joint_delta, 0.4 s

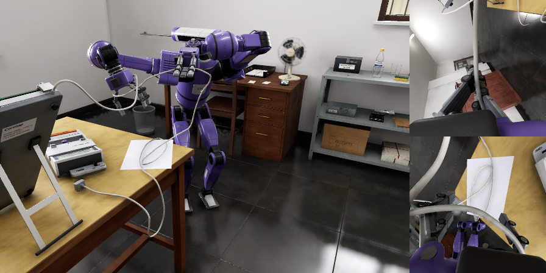R joints -40 103 87 93 121 -83 35, 544 -420 968, 20 35 -91, -34 -85 -40, 108. L joints 152 39 -87 100 39 -67 -1, 702 -233 1140, 89 -39 -25, -23 11 -97, 0. Torso joints 253. Camera 1815 -474 1376, -88 26 -40, 28 96 1

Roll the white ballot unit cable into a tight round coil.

R439457502485561506303501 L487489530515485489566500
